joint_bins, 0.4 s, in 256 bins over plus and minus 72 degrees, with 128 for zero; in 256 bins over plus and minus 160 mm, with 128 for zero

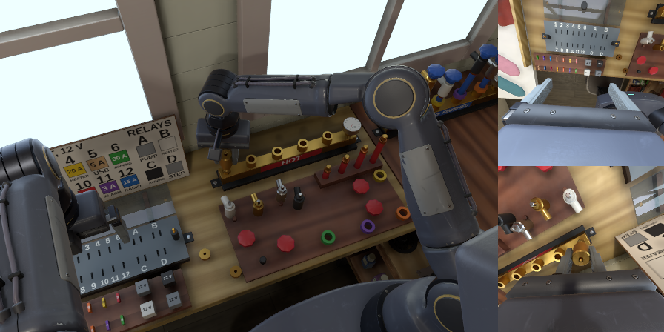R joints -16 63 27 66 -43 73 -105, 535 58 95, 0 -1 -100, 39 92 -1, 31. L joints 1 -5 -8 102 -21 80 -6, 337 350 277, 0 0 -100, 0 -100 0, 110. Torso joints 496. Base. Camera 38 193 884, 49 -19 -85, -35 -94 1

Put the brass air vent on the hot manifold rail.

129 129 127 130 127 124 128 45 128 128 128 128 128 128 128 255 128 128 128 128
